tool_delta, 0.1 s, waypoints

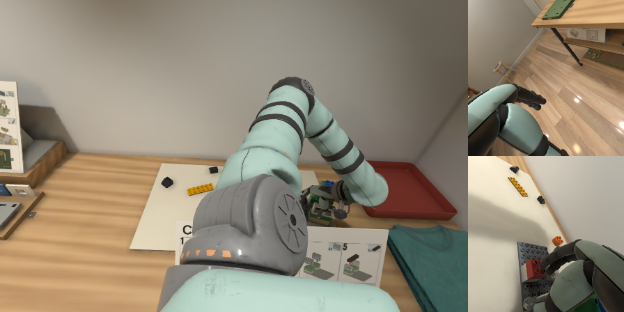R 272 551 452, -4 100 -1, -54 -2 84, 43, tips 12 11 104, 20 67 105, 5 67 105. L -297 524 -210, 5 100 0, 99 -5 -11, 81, tips 13 10 103, 18 -89 104, 3 -89 105. Base. Head -84 38. Camera 1446, 4 62 78, 100 -6 0

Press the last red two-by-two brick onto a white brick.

R500460509502498427501t500499500i501500500m500500500 L500499500 B500499500 E501500
